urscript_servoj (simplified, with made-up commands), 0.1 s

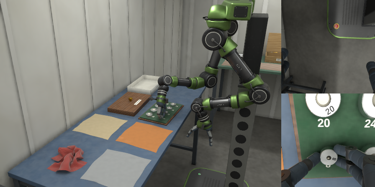R joints -46 11 92 26 -75 135, 391 169 893, 0 -3 -100, 1 -100 3, 21, tips 0 -20 145, 12 18 146, -12 18 146. L joints 0 -49 123 0 -103 -6, 117 213 803, 19 -6 -98, -98 7 -20, 126, tips 0 75 145, 12 -74 147, -12 -74 147. Torso joints 698. Base. Camera -122 1648 1690, 38 -85 -38, -91 -40 -1
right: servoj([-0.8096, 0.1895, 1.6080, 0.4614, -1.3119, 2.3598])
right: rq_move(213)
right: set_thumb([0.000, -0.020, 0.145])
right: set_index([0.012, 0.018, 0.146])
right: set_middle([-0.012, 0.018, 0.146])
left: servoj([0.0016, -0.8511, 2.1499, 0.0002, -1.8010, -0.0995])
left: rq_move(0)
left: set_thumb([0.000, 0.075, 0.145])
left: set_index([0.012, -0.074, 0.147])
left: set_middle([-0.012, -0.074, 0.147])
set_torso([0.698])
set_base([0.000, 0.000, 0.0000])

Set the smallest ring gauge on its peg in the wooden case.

right: servoj([-0.8094, 0.1888, 1.6094, 0.4615, -1.3128, 2.3596])
right: rq_move(241)
right: set_thumb([0.000, -0.019, 0.145])
right: set_index([0.012, 0.017, 0.146])
right: set_middle([-0.012, 0.018, 0.147])
